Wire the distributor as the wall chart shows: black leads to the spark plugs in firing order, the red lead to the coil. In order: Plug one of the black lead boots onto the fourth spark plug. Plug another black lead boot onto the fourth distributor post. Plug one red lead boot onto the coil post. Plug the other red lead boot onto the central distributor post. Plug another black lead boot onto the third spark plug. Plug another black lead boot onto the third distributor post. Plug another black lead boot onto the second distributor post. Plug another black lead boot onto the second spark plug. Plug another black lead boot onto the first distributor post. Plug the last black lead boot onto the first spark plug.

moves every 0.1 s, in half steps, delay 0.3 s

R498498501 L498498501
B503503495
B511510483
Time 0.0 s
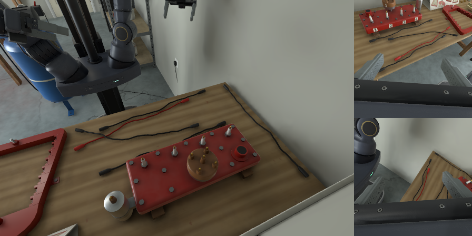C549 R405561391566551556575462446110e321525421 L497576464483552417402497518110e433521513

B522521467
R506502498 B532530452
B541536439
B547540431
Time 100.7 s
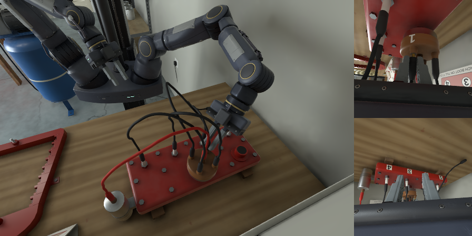C549 R445602383545582465562500578034e349523425 L519614320451576457566500425013e535565423

L499534503503500498500
L499536503
L499540503
hold
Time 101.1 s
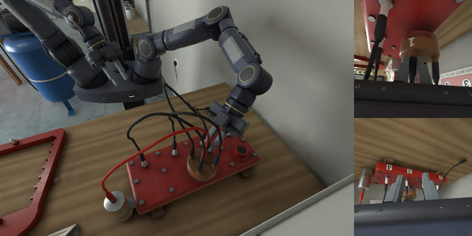C549 R445602384545582465562500578034e350523425 L519615320451575456566499425013e536566423

hold
L499526503
L499514503
L499504503
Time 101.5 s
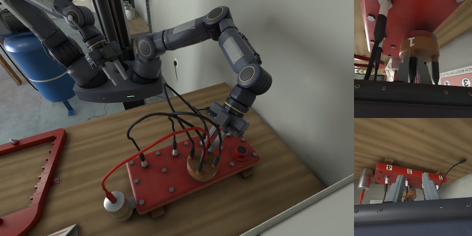C549 R445602384545582464562500578034e350522425 L519615320450574455566499425013e536566423

L499496503
L499494503
hold
hold
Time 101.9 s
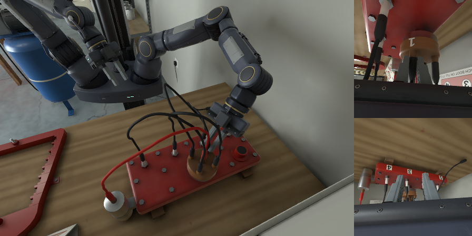C549 R445602383545582465562500578034e350523425 L519615320451576457566500425013e535566423

L498496501
L498498501500500500512
hold
hold
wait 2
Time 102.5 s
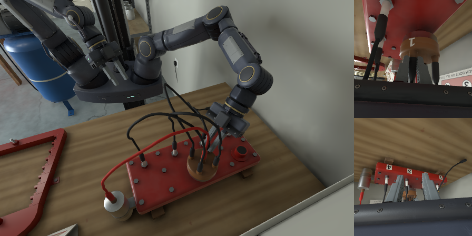C549 R445602383545582465562500578034e349523425 L519615320451576458566500425013e535565422

hold
L498496504
L506482513
L518468524502500496500
L530462547507500488500
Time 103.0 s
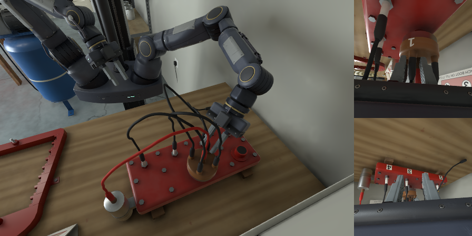C549 R445602383545582465562500578034e349523425 L520615320452576458566500425025e535565422

L536468572513502482505
L536486596520502475500e487450554
L531506611525502469500
L523520618529502467500
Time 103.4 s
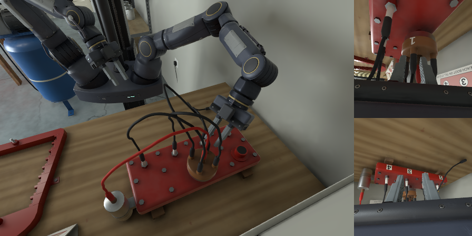C549 R445602383545582465562500578034e349523425 L523611325454579459566499425025e534561426

L517528622531502466500
L510536619529500467500
L507538622528500466500
L506540617529500467500
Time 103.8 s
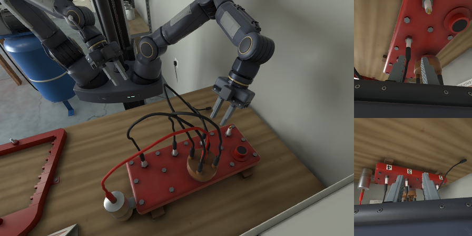C549 R445602383545582465562500578034e349523425 L530611346471592473565499424030e530549438

L505544615529500467514
L505550611527500468500e461470525
L505554608525500469500e471480518
L505558592523500473500
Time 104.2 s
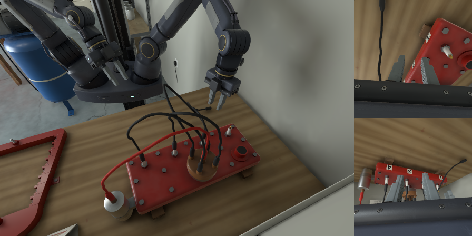C549 R445602383545582465562500578034e349523425 L532619370494600493565499424030e519537448

L503560572520500480500
L503560546513502487500
L503554527507502493500
L500530512
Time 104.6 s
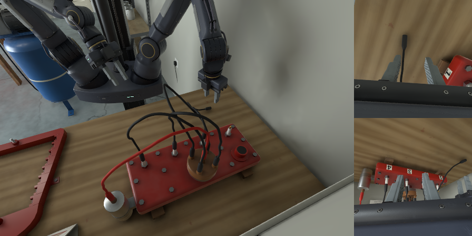C549 R445602383545582465562500578034e350523425 L533630392515598511565499424044e513532452

L498510504
hold
hold
L500520504498498501486
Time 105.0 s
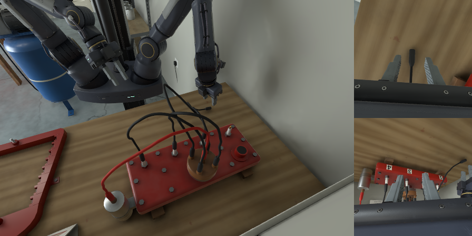C549 R445602383545582465562500578034e349523425 L534641398521596517564500423044e516535449

L502542506497496502500
L503552505498496504500
L502546503
L500536504
